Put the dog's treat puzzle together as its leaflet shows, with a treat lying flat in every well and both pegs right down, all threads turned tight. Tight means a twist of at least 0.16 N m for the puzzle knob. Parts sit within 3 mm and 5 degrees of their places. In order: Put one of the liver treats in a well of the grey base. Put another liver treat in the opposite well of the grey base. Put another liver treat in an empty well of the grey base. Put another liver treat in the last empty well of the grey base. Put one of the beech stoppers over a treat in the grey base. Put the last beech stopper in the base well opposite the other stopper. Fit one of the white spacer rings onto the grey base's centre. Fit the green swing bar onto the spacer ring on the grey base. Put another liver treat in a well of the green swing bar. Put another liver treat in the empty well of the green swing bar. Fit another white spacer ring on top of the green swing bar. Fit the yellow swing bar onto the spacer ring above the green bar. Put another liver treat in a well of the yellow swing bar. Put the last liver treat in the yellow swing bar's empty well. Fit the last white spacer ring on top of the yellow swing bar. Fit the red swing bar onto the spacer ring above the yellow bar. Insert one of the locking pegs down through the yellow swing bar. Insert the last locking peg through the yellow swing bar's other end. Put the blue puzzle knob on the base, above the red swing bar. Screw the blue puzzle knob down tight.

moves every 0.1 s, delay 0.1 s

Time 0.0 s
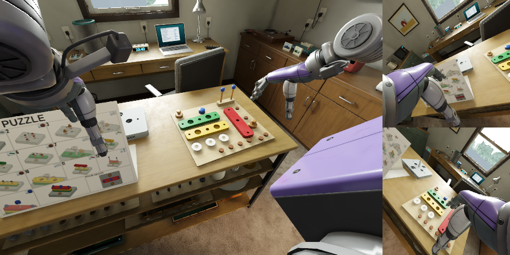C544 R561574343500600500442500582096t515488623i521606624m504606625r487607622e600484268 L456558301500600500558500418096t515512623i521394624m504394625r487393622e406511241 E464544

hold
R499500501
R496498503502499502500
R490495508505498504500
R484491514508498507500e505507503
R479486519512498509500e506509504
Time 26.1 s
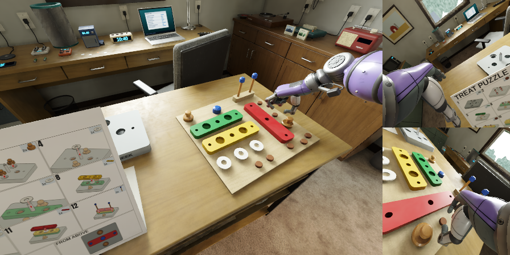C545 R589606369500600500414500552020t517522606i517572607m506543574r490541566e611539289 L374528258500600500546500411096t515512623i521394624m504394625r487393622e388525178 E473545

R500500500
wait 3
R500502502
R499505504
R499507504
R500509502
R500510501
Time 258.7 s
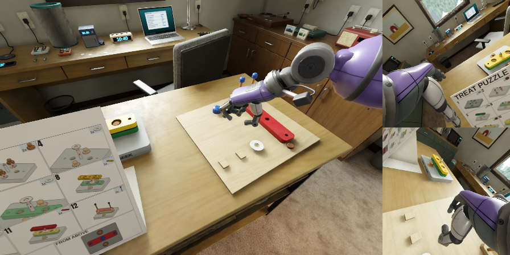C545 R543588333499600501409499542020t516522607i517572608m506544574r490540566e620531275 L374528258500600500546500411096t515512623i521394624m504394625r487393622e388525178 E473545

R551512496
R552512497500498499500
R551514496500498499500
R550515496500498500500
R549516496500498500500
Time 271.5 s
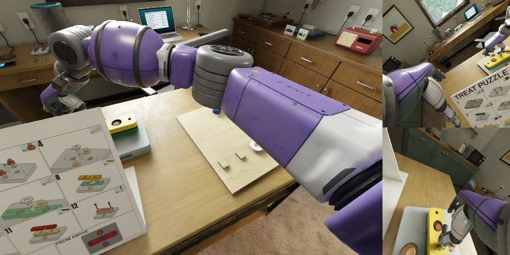C545 R419581331500600500401500511020t517523606i517572607m506544574r490540566e515539313 L374528258500600500546500411096t515512623i521394624m504394625r487393622e388525178 E473545

hold
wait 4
Rt504501501i500503502m500500501
Rt526515503i499518508m499499515r500499507
Rt544534496i503546505m498529545r498508534
Rt545552482i505556494m498582544r495549553
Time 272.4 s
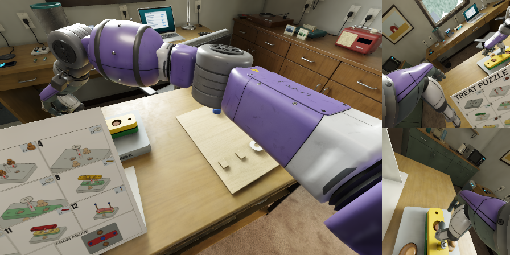C545 R419581331500600500401500511019t542536610i516594616m505545595r490539578e515539313 L374528258500600500546500411096t515512623i521394624m504394625r487393622e388525178 E473545

Rt523559470i508544486m499601513r492594531
Rt498550469i508523488m500575485r494594495
Rt488530481i506512490r498557476
Rt494510492i502502498m500507495
Rt497494506i494480516m500480513r500495504
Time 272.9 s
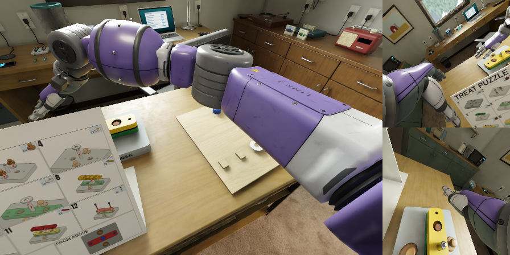C545 R419581331500600500401500511026t561601574i526638604m504647608r482644599e515539313 L374528258500600500546500411096t515512623i521394624m504394625r487393622e388525178 E473545

Rt493479514i490449527m500432515r502451522
Rt481466513i493423519m501404482r506409502
Rt469457502i498433506m502424454r507411462
Rt470463493m502466453r505449451
Rt481477493m501493477
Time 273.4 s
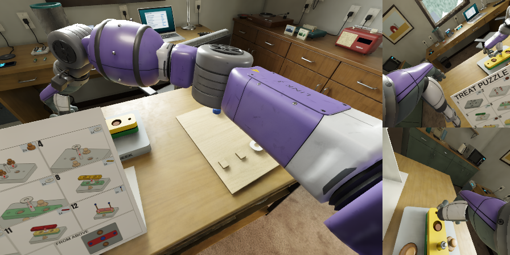C545 R419581331500600500401500511000t532556585i517554626m506544581r489541579e515539313 L374528258500600500546500411096t515512623i521394624m504394625r487393622e388525178 E473545

Rt491490497i500494498
Rt496498497i500497499m500500499r500500494
R500500501t497498498i500498499
R500499501
R501504502
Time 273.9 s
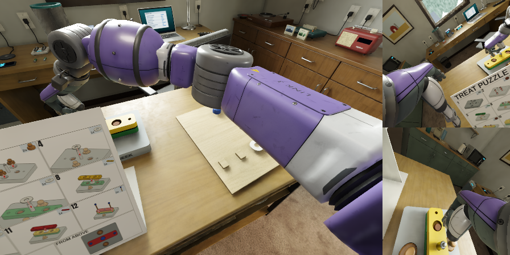C545 R419581331500600500401500511000t521544580i517548624m506544574r490540567e515539313 L374528258500600500546500411096t515512623i521394624m504394625r487393622e388525178 E473545

R501513505i500498500r500500499
R501518505e500505500
R500516502e500504500
R500510501i500501500
R500505500
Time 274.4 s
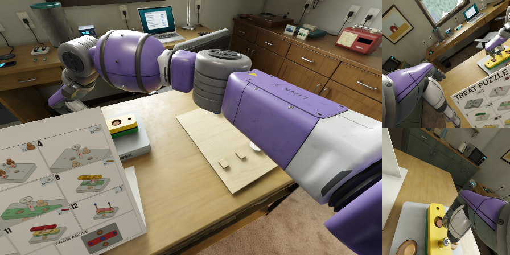C545 R420588333500600500401500511000t521544580i517546624m506544574r490540566e516542313 L374528258500600500546500411096t515512623i521394624m504394625r487393622e388525178 E473545

hold
hold
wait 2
R500503500
R500506499
R500507499
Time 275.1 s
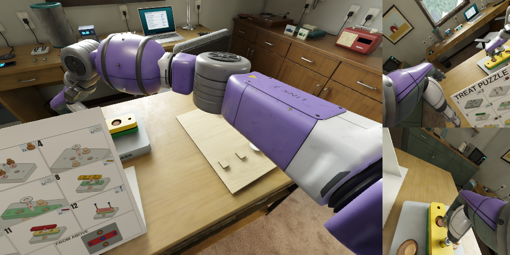C545 R420590333500600500401500511000t521544580i517548624m506544574r490540566e516543313 L374528258500600500546500411096t515512623i521394624m504394625r487393622e388525178 E473545

R500506500
R500505501
R500504500
R500503500
Ri499504502
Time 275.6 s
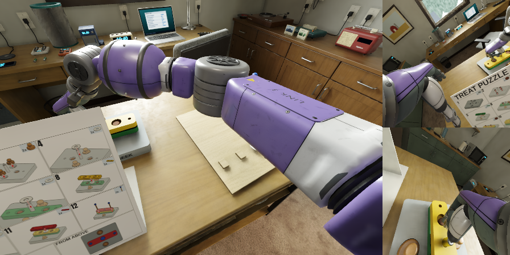C545 R420592333500600500401500511000t521544580i517548624m506544574r490540566e516544313 L374528258500600500546500411096t515512623i521394624m504394625r487393622e388525178 E473545

hold
Ri499503501
Ri500501500
hold
Ri500501501
Ri500498500
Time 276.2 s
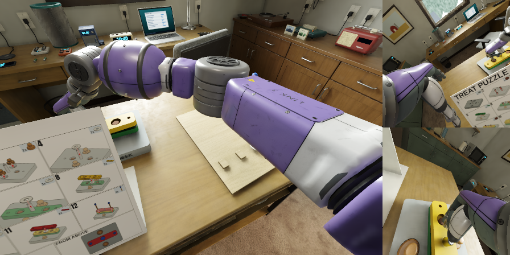C545 R420592333500600500401500511000t521544580i517549625m506544575r490540566e516544313 L374528258500600500546500411096t515512623i521394624m504394625r487393622e388525178 E473545

R500500499i499502501
Ri500499499
R499500499i500498499
R499500498i501497499
R499500498
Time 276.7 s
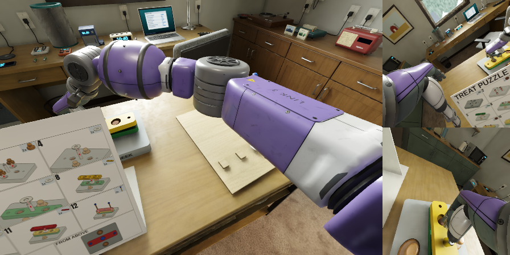C545 R419592332500600500401500511000t521544580i517547624m506544575r490540566e515544313 L374528258500600500546500411096t515512623i521394624m504394625r487393622e388525178 E473545

R499500498i500498500
Ri500497499
Ri500500499
R500497500i500501500
R500493500
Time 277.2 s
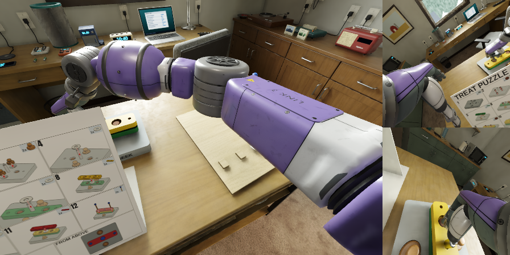C545 R419592332500600500401500511000t521544580i518544623m506544575r490540566e515544313 L374528258500600500546500411096t515512623i521394624m504394625r487393622e388525178 E473545

R500488500
R500487500
R500489501
R500493501
R500497500
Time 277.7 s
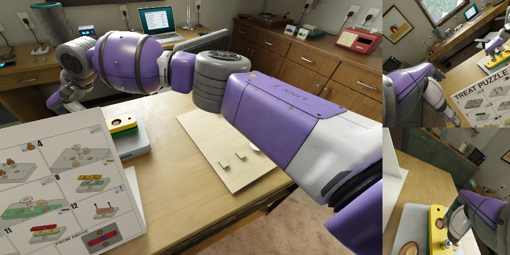C545 R419586332499600500401499511000t521543580i518544623m506544575r490540566e515541313 L374528258500600500546500411096t515512623i521394624m504394625r487393622e388525178 E473545

hold
hold
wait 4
R504506500
R507512501
R506513501
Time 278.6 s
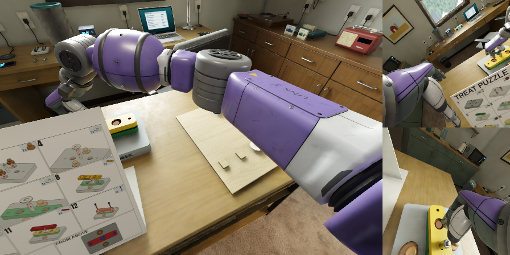C545 R420588332500600500401500511000t521543580i518544623m506544574r490540566e517543314 L374528258500600500546500411096t515512623i521394624m504394625r487393622e388525178 E473545

R502510501
R500508499
R500505499
R500502500
hold
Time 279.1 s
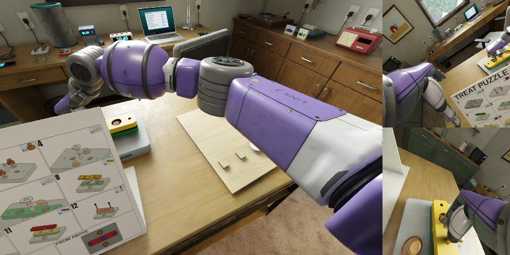C545 R421592332500600500401500511000t521543580i518544623m506544575r490540566e518545314 L374528258500600500546500411096t515512623i521394624m504394625r487393622e388525178 E473545

R499500500
R498500500i499502501
Ri499503501
R499500500
R499500501i499504501
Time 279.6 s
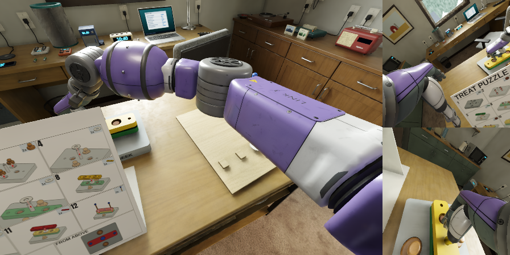C545 R421592332500600500401500511000t521544580i518545624m506544575r490540566e517545313 L374528258500600500546500411096t515512623i521394624m504394625r487393622e388525178 E473545

hold
R500498500i499504501
R500496500i499505502
R500492500i499503501
R500490500i500502501
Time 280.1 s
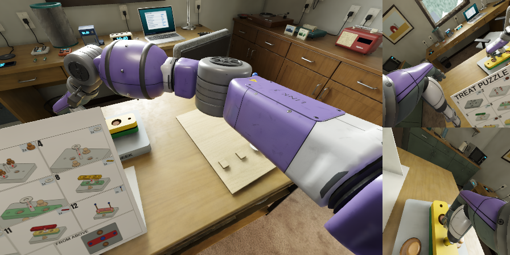C545 R420590332500600500401500511000t521544580i517548624m506544575r490540566e517544313 L374528258500600500546500411096t515512623i521394624m504394625r487393622e388525178 E473545

R500489500
R500489500
R500493500
R500497500
Ri500499500
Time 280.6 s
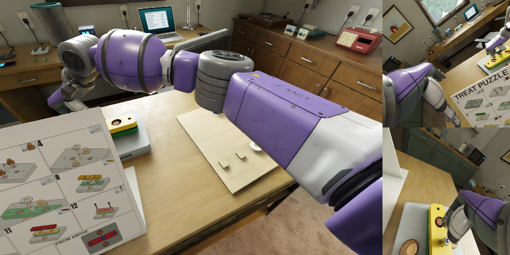C545 R420586332500600500401500511000t521544580i517548625m506544575r490540566e517542314 L374528258500600500546500411096t515512623i521394624m504394625r487393622e388525178 E473545

hold
hold
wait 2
R500496500
R502491501e501491502
R507486503
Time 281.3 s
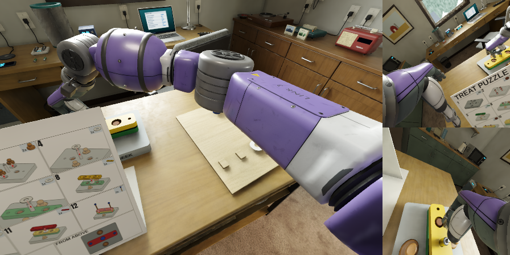C545 R420585332500600500401500511000t521544580i518546624m506544574r490540566e517540314 L374528258500600500546500411096t515512623i521394624m504394625r487393622e388525178 E473545

R514485507
R523490510
R532496514
R536502516
R534508516
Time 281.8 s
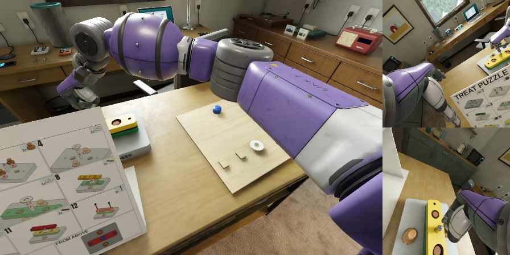C545 R432579337499600500401499511000t521544580i518546624m506544574r490540566e530539318 L374528258500600500546500411096t515512623i521394624m504394625r487393622e388525178 E473545

R526514512
R517516508
R508515504
R503512501e503503500
R501507500
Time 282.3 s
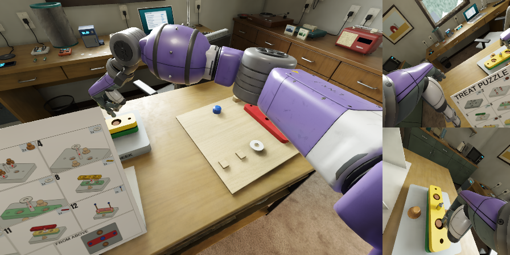C545 R442587342499600500401499511000t521544580i518546624m506544574r490540566e538543320 L374528258500600500546500411096t515512623i521394624m504394625r487393622e388525178 E473545

R500502500
hold
hold
R500504500
R500507500
R500508500
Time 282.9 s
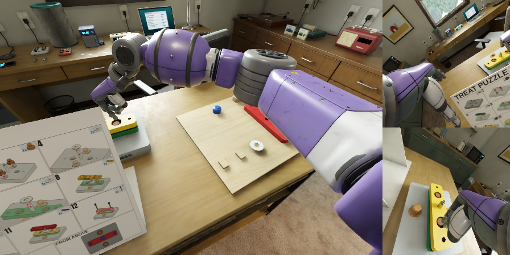C545 R443589342500600500401500511000t521544580i518546624m506544574r490540566e538544319 L374528258500600500546500411096t515512623i521394624m504394625r487393622e388525178 E473545

R500507500
R500506500
R500504500
hold
hold
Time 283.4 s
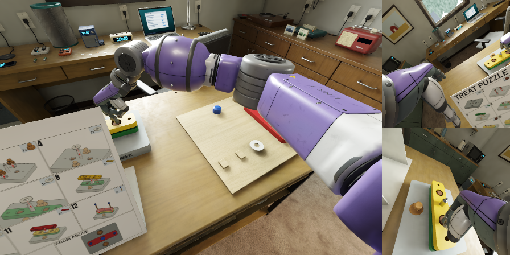C545 R443592342500600500401500511000t521544580i518546624m506544574r490540566e538546319 L374528258500600500546500411096t515512623i521394624m504394625r487393622e388525178 E473545

R500501501i499502501
R501501501
R501500501i499502501
R501500501
hold
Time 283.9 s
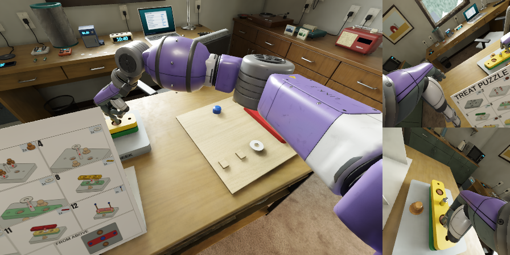C545 R443592342500600500401500511000t521544580i517548624m506544574r490540566e538546319 L374528258500600500546500411096t515512623i521394624m504394625r487393622e388525178 E473545

hold
R500499500
R501496500i499502501
R500492500
R500489500i500501500
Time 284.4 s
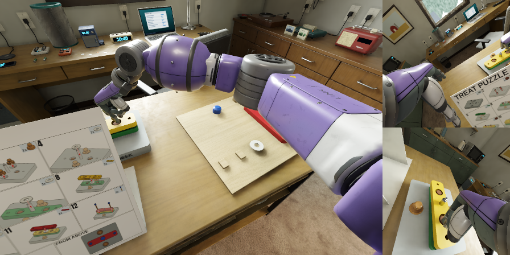C545 R443591342500600500401500511000t521544580i517548625m506544575r490540566e538545319 L374528258500600500546500411096t515512623i521394624m504394625r487393622e388525178 E473545

R500488500
R500489500i500499500
R500493500i500498500
Ri500499500
hold
